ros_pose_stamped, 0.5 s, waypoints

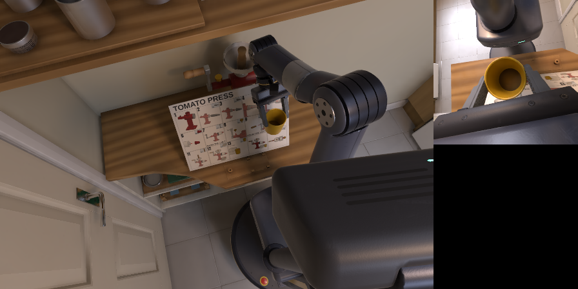R 344 38 238, -56 -8 -82, -15 99 0, 66. Base. Camera -21 281 974, 41 -4 -91, -25 -97 -7
pose: {position: {x: 0.3440, y: 0.0378, z: 0.2383}, orientation: {x: 0.072, y: -0.952, z: 0.020, w: 0.298}}
gripper: {position: 0.0657}
base: {forward: 0.0000, left: 0.0000, turn_left: 0.000}

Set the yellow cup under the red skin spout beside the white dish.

pose: {position: {x: 0.3642, y: -0.0747, z: 0.2357}, orientation: {x: -0.203, y: -0.936, z: -0.050, w: 0.285}}
gripper: {position: 0.0562}
base: {forward: 0.0000, left: -0.0001, turn_left: 0.000}
